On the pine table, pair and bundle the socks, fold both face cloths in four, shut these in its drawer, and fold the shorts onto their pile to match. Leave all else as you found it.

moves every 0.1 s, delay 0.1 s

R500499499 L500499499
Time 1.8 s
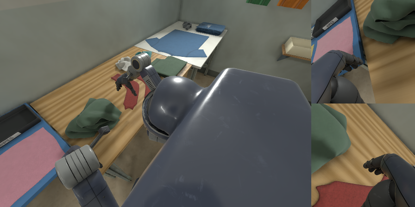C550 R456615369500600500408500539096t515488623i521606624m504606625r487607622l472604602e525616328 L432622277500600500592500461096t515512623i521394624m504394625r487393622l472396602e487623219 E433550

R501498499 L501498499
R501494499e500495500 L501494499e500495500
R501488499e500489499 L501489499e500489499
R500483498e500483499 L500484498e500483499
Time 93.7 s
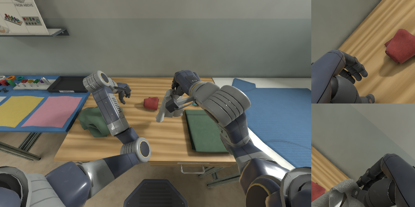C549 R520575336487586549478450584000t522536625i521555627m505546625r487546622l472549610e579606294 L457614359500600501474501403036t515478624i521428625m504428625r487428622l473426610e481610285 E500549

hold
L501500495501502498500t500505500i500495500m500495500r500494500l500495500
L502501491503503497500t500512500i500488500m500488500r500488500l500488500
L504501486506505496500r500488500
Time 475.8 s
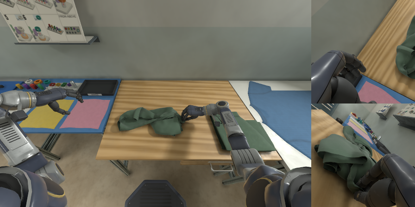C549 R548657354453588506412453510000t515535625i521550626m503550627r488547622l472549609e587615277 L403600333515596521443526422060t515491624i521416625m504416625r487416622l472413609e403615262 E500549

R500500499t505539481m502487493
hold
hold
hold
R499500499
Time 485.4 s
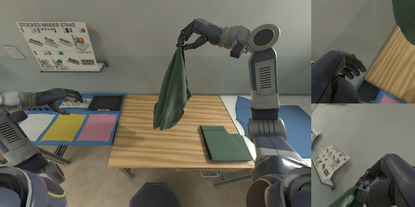C549 R524542364436567538442426534000t514536625i521552626m504551627r488547622l472549609e596588296 L403600333515597521443526422060t515491624i521416625m504416625r487416622l472413609e403615262 E500549

hold
hold
hold
hold
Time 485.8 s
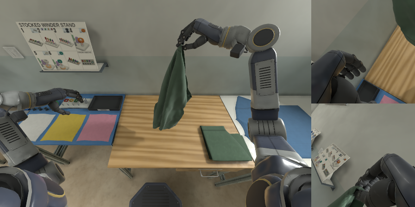C549 R524542364436567538442426534000t514536625i521552626m504551627r488547622l472549609e596588296 L403600333515597521443526422060t515491624i521416625m504416625r487416622l472413609e403615262 E500549

hold
hold
hold
hold
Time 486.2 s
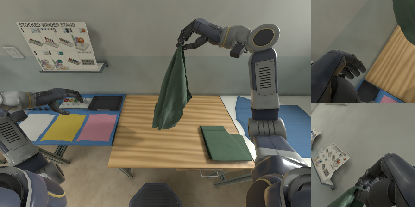C549 R524542364436567538442426534000t514536625i521552626m504551627r488547622l472549609e596588296 L403600333515597521443526422060t515491624i521416625m504416625r487416622l472413609e403615262 E500549

hold
hold
hold
hold
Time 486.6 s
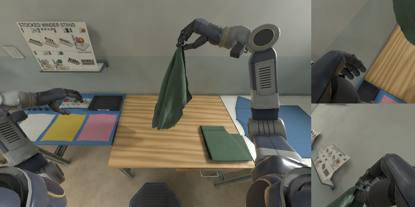C549 R524542364436567538442426534000t514536625i521552626m504551627r488547622l472549609e596588296 L403600333515597521443526422060t515491624i521416625m504416625r487416622l472413609e403615262 E500549

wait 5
R502499498499502502500
R503499498498504504500
R505499499497506507500
R506499499495508510500
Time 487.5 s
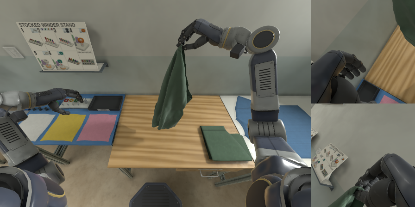C549 R524542364435566539446425537000t514536625i521551626m504551627r488547622l472549609e597589295 L403600333515597521443526422060t515491624i521416625m504416625r487416622l472413609e403615262 E500549

R507500499494510511500
R507500499494510511500
R507500500495510512500
R507500500495510512500
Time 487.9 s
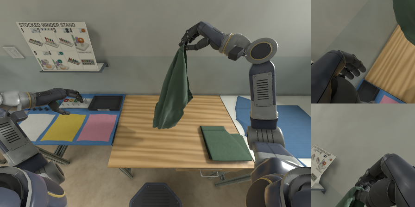C549 R527542365431559543464421550000t514536625i521551626m504551628r488547622l472549609e597595291 L403600333515597521443526422060t515491624i521416625m504416625r487416622l472413609e403615262 E500549

R507500499494510511500
R507499499494510511500
R506499499494510512500
R506500499494510512500
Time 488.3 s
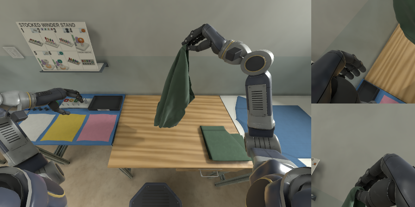C549 R530542365429550549487422561000t513536625i521551626m504552628r488547622l472549609e596601287 L403600333515597521443526422060t515491624i521416625m504416625r487416622l472413609e403615262 E500549

R506500499494510511500
R506499499494511511500
R507499500495511512500
R506499500495510512500e490508500
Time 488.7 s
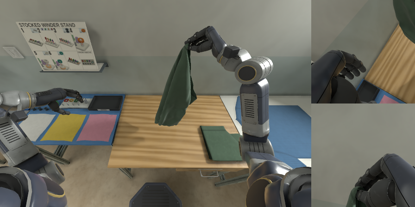C549 R533542366429541558514428568000t513537625i521551626m504552628r488547622l472549609e590607285 L403600333515597521443526422060t515491624i521416625m504416625r487416622l472413609e403615262 E500549

R506500499494510511500e490506501
R506500499494510511500
R507499499494510512500
R506499499494510512500
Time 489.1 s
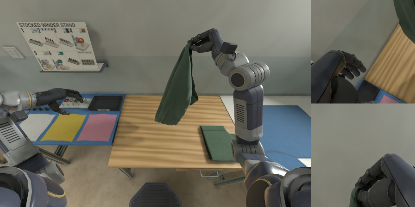C549 R535542367432535564534437570000t513537625i521551626m504552628r488547622l472549609e587610285 L403600333515597521443526422060t515491624i521416625m504416625r487416622l472413609e403615262 E500549

R506499500494510511500t507537481
R506500500494510511500
R506499499495510512500
R506499499495509513500
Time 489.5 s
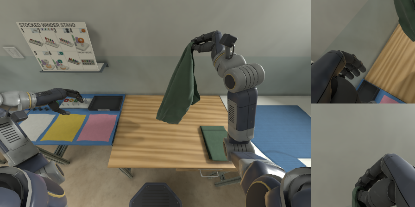C549 R538542368436530571554452569000t512537625i521551626m504552628r488547622l472549609e581611288 L403600333515597521443526422060t515491624i521416625m504416625r487416622l472413609e404615262 E500549

R507500500496506514500
R507500500497504515500
R507500500497504516500
R507499500497504516500
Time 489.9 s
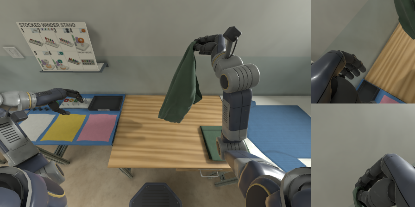C549 R541542369438521576570470565000t511537624i521551626m504553628r488547622l472549609e575612289 L403600333515596521443526422060t515491624i521416625m504416625r487416622l472413609e404615262 E500549

R507500500497504516500
R507500500497504516500e494500503
R506500500497504515500
R507499500497504515500
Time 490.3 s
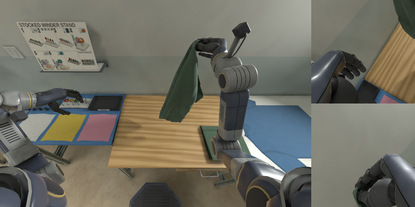C549 R544542369439510579579492561000t511537624i521551626m504553628r488547622l472549609e571613290 L403600333515597521443526422060t515491624i521416625m504416625r487416622l472413609e404615262 E500549

R507499500497504516500
R507499500497504516500
R506500500497504515500
R506500500497504516500
